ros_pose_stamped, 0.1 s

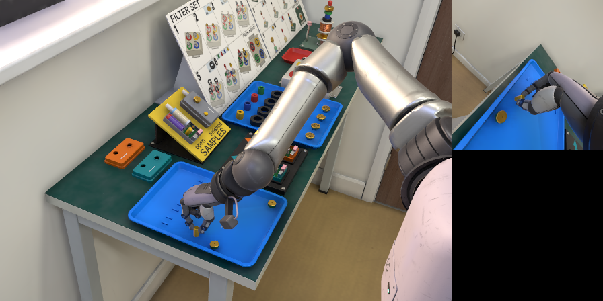R 445 -172 26, 0 0 -100, 98 -18 0, 1, tips 13 29 104, 14 49 105, 6 36 58, -8 34 51. Base. Camera 259 443 697, 17 -78 -60, -96 -26 6
pose: {position: {x: 0.4450, y: -0.1717, z: 0.0260}, orientation: {x: 0.768, y: 0.640, z: 0.001, w: 0.002}}
gripper: {position: 0.0007}
thumb: {thumb_x: 0.0128, thumb_y: 0.0291, thumb_z: 0.1041}
index: {index_x: 0.0136, index_y: 0.0485, index_z: 0.1055}
middle: {middle_x: 0.0056, middle_y: 0.0363, middle_z: 0.0581}
ring: {ring_x: -0.0081, ring_y: 0.0341, ring_z: 0.0514}
base: {forward: 0.0000, left: 0.0000, turn_left: 0.000}

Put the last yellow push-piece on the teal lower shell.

pose: {position: {x: 0.4450, y: -0.1717, z: 0.0274}, orientation: {x: 0.768, y: 0.640, z: 0.001, w: 0.002}}
gripper: {position: 0.0005}
thumb: {thumb_x: 0.0135, thumb_y: 0.0340, thumb_z: 0.1027}
index: {index_x: 0.0141, index_y: 0.0434, index_z: 0.1032}
middle: {middle_x: 0.0057, middle_y: 0.0373, middle_z: 0.0557}
ring: {ring_x: -0.0081, ring_y: 0.0351, ring_z: 0.0501}
base: {forward: 0.0000, left: -0.0002, turn_left: 0.000}
